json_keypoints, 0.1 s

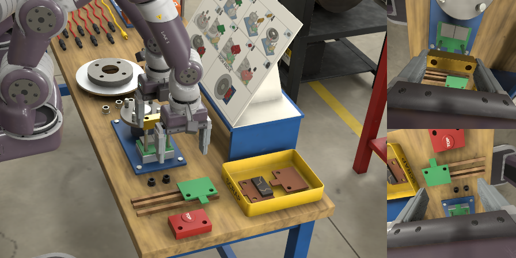R 374 -279 161, 0 0 -100, -100 4 0, 94. L 382 -112 141, 0 1 -100, 100 -4 0, 84. Base. Camera -112 -1325 1070, 35 72 -59, 91 -40 6
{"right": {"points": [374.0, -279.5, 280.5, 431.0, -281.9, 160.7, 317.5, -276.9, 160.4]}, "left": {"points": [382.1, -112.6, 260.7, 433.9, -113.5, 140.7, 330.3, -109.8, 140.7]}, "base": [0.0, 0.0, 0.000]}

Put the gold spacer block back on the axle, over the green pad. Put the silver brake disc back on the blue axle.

{"right": {"points": [373.9, -279.3, 280.6, 431.0, -281.8, 160.7, 317.4, -276.8, 160.4]}, "left": {"points": [381.4, -111.9, 256.8, 428.1, -112.8, 136.8, 334.7, -109.4, 136.8]}, "base": [-0.1, 0.1, 0.000]}
